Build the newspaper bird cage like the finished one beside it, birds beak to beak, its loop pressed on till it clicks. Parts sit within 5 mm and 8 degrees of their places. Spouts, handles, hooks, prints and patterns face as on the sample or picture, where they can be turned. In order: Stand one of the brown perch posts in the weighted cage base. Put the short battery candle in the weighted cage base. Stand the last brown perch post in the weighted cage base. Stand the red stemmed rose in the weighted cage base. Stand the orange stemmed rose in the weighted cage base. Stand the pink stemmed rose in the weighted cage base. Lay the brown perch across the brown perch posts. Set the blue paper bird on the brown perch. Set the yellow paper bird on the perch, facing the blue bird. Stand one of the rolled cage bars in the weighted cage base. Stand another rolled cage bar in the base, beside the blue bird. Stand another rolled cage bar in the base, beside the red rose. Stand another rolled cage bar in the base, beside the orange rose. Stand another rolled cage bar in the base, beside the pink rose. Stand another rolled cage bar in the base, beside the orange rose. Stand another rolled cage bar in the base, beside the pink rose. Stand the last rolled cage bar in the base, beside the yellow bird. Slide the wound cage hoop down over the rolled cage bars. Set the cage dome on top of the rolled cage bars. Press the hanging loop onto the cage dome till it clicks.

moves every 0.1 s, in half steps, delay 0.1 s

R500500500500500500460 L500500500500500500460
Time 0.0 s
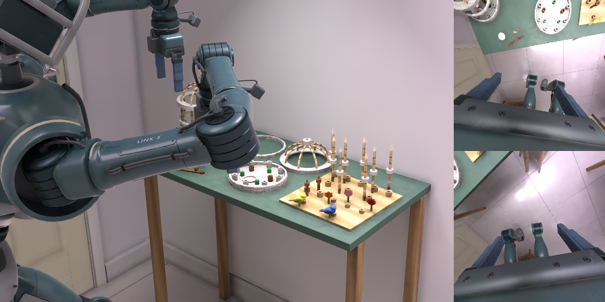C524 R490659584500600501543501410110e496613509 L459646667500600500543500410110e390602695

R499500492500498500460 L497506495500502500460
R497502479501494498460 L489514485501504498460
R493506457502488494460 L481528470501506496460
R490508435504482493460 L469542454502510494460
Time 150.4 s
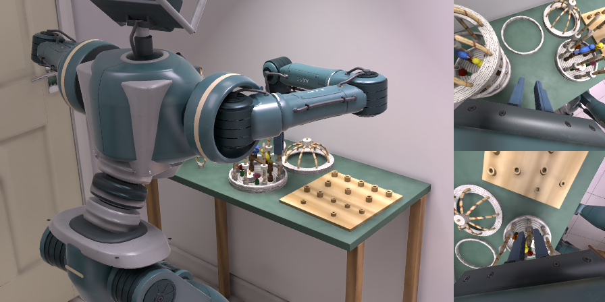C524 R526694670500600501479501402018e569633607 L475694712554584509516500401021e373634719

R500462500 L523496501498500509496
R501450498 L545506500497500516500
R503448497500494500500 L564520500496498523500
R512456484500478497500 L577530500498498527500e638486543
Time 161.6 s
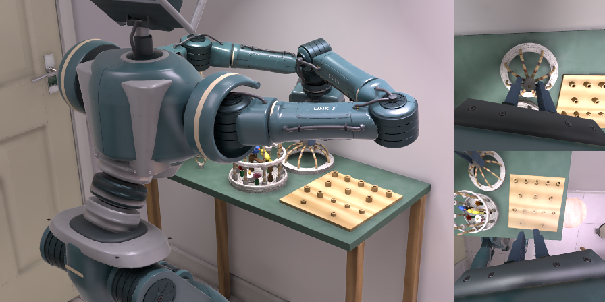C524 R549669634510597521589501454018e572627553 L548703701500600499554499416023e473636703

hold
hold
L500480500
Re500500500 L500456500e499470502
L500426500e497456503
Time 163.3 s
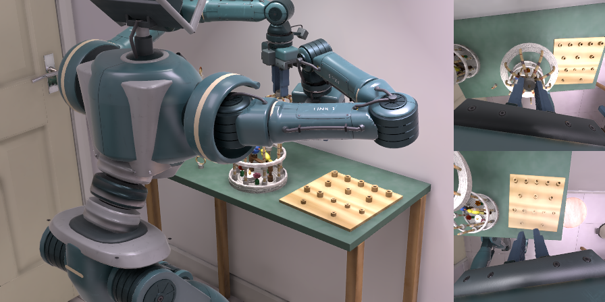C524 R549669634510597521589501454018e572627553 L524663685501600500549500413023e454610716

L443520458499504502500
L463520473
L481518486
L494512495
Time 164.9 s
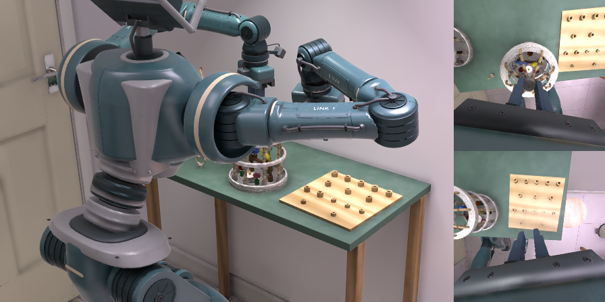C524 R549669634510597521589501454018e572627553 L513671677500600499546499411023e450613719

hold
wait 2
L500502500500500500512
hold
hold
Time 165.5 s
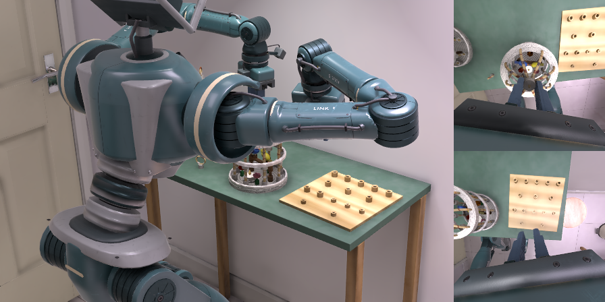C524 R549669634510597521589501454018e572627553 L513671677500600499546499411035e450613719

hold
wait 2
R500486503505490497500 L500482500
R500472506512480495500 L499466502500502500500
R498458514519470493500 L489464506500508500500
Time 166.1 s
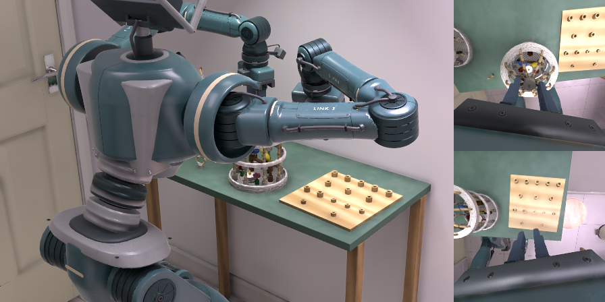C524 R549667634510597524591501459018e571626551 L513669677500600499546499411035e450611719

R496450523524462491500 L475474513500516500486
R491456529522464493500 L454494526500524500500
R489468530520470496500 L435516538500532500500
R493484526515478498500 L422534546500540500500e419524535
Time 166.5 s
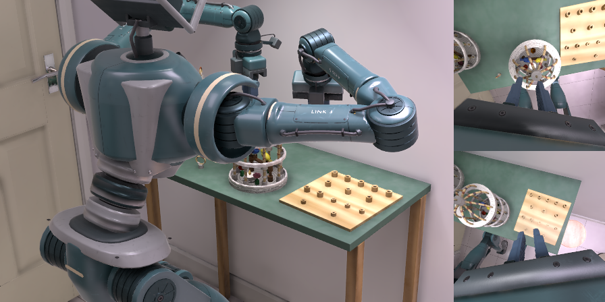C524 R547657639507591542599500483018e570626548 L505665681500600499532499405021e440613724

R496498517508486499500 L418544545500542500500e411528532
L418550545502542501500
R499500502501498498500 L418554545500544503500
R500500500 L425564541499544502500
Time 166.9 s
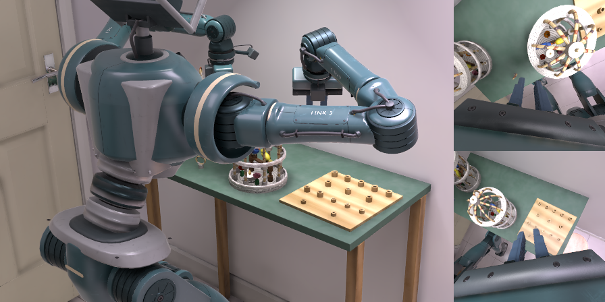C524 R546656642503588547600500493018e570627548 L487675691500600499501499400021e419620730

R500500500500500500500 L434574536500542500500
L452584527502542501500
L471588518502538501500e473536500
L488582508500522500500
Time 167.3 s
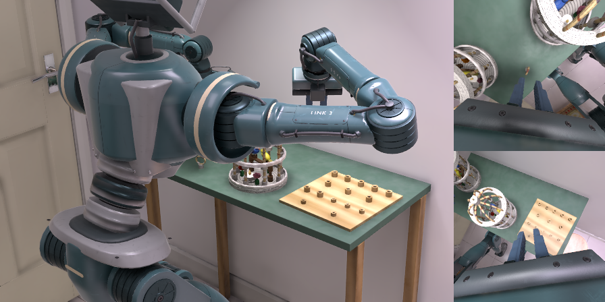C524 R546656642503588547600500493018e570627548 L474692698500600499469499405021e407630731

L496572502
L500554500
L500534500
L500514500
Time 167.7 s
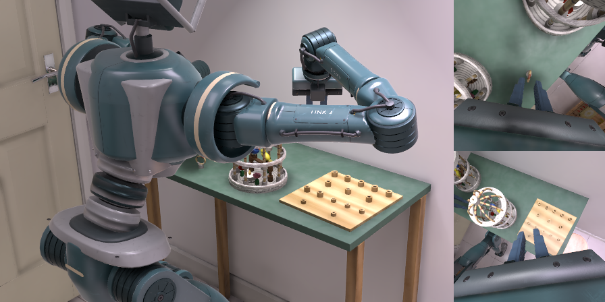C524 R546656642503588547600500493018e570627548 L473706699500600499463499407021e407636731

L500504500
hold
hold
L500510500
L500522500
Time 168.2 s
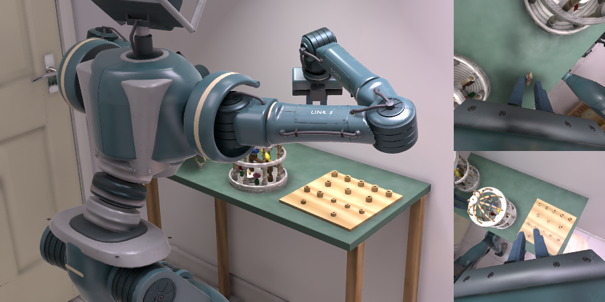C524 R546656642503588547600500493018e570626548 L473708699500600499463499407021e407636731

L500530500
L502530501
L500526500
L500518500
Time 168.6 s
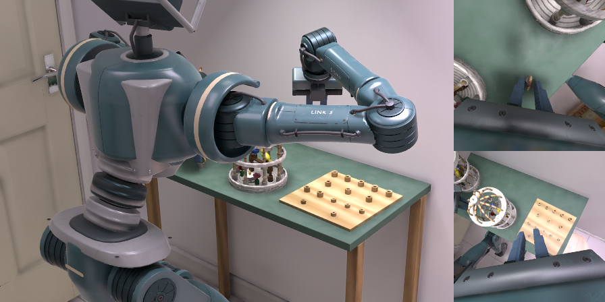C524 R546656642503588547600500493018e570626548 L473714699500600499463499407021e408639731

L500510500
hold
L500500500
L500500500500500500479
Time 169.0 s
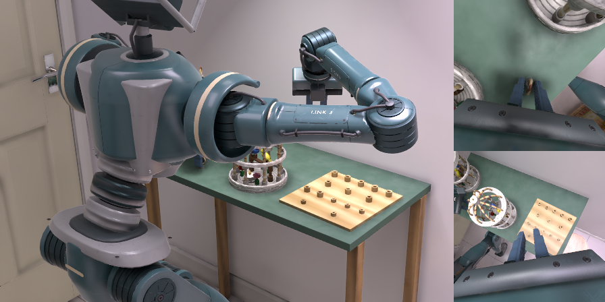C524 R546656642503588547600500493018e570626548 L473716699500600499463499407021e408640731

hold
hold
hold
hold
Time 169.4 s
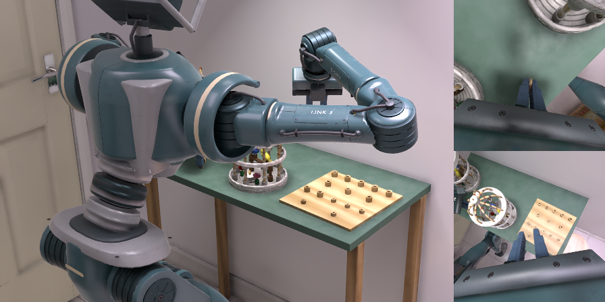C524 R546656642503588547600500493018e570626548 L473716699500600499463499407004e408640731

hold
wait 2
L500480500
L500458500e496474502
L501432498
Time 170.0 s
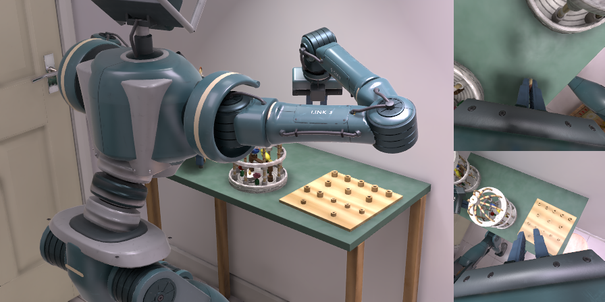C524 R546656642503588547600500493018e570627548 L473711699500600499463499407004e408637731

L501412498
L503402497500508500500
L510402495500514500500
L527410484499520502500
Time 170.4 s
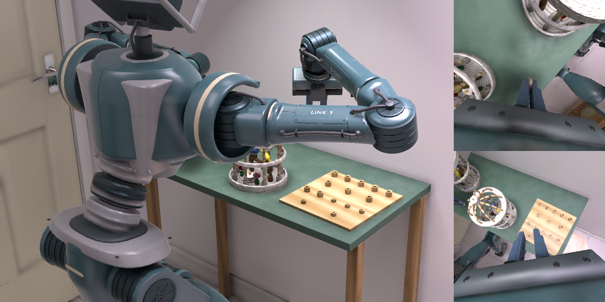C524 R546656642503588547600500493018e570627548 L474693699501600500460500408004e407629731

L548418473499526502500e557454499
L563428465500528500500
L572438460501528498500
L579446455500528500500
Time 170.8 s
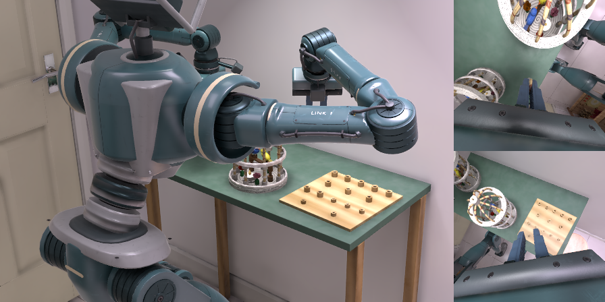C524 R546656642503588547600500493018e570627548 L487674691500600499441500420004e423620730

L582452455500528500500
L581458456498528499500e587472470
L577462458500526497500
L564470463500520497500
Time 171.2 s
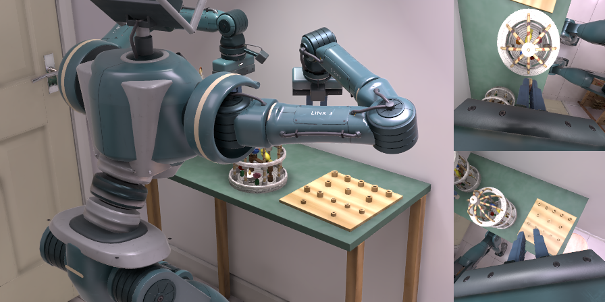C524 R546656642504588547600500493018e570627548 L503666682500600499427499432004e442614723

L549482471500516500500
L530496484500510500500
L515506492
L505506497500502497500
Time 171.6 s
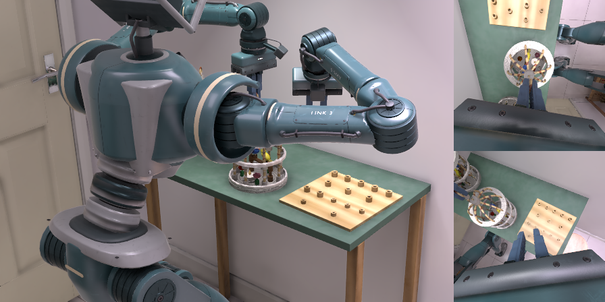C524 R546656642503588547600500493018e570627548 L512663677500600499420499440004e450613719

hold
hold
L499504502500502500500
L500508500
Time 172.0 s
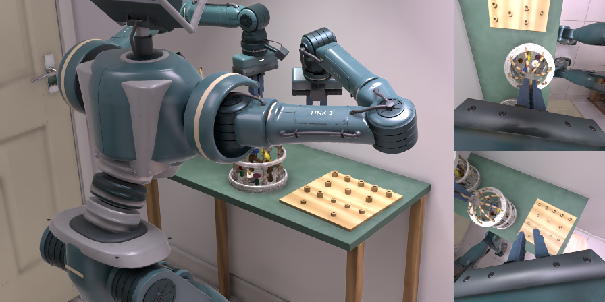C524 R546656642503588547600500493018e570627548 L513663677501600499419500441004e450614719

L500508500
L500508500
L500510500
L500512500
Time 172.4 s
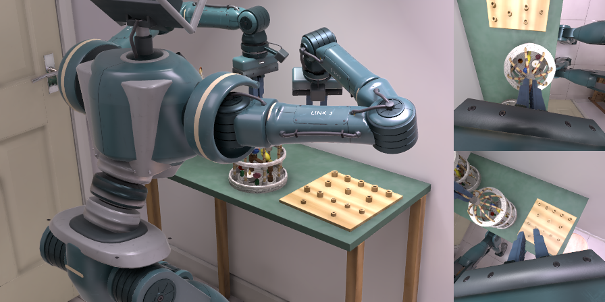C524 R546656642503588547600500493018e570627548 L513665677501600499419500441004e450615720

L500510500
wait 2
L500510500
L500516500
L500520500
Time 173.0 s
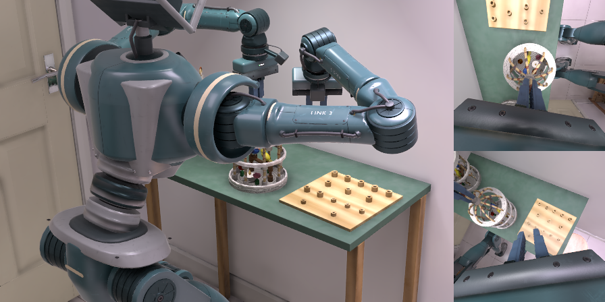C524 R546656642504588547600500493018e570627548 L513666677502600499419501441004e450615720

L499524502
L500526503
L500528503
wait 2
L499518502
L499510502
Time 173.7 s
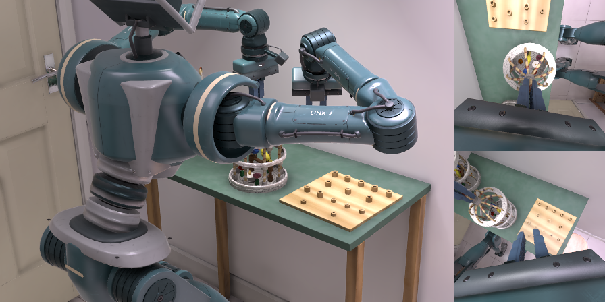C524 R546656642504588547600500493018e570627548 L513666677501600499419500441004e450615720

L500504500
L500498500
L500496500
L500496500
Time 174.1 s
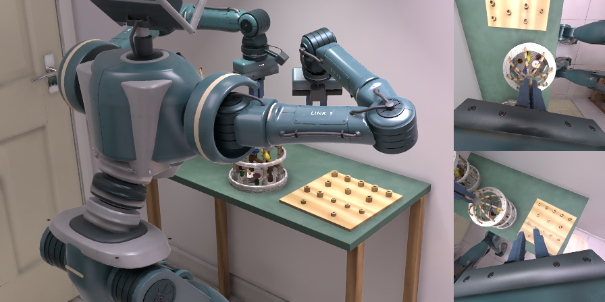C524 R546656642503588547600500493018e570627548 L513666677501600499419500441004e450615720

L500496500
hold
hold
hold
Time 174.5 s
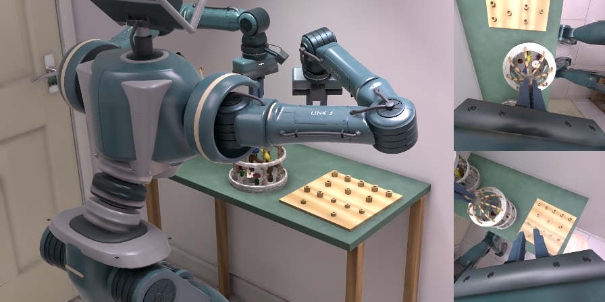C524 R546656642503588547600500493018e570627548 L513665677501600499419500441004e450615720

L500502500
L500504500
L500506500
hold
L500502500
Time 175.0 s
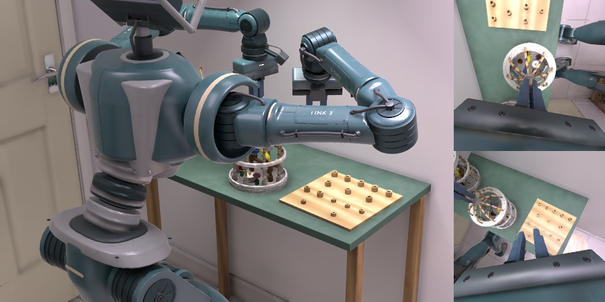C524 R546656642503588547600500493018e570627548 L513666677501600499419500441004e450615720

hold
hold
L500502500500500500514
hold
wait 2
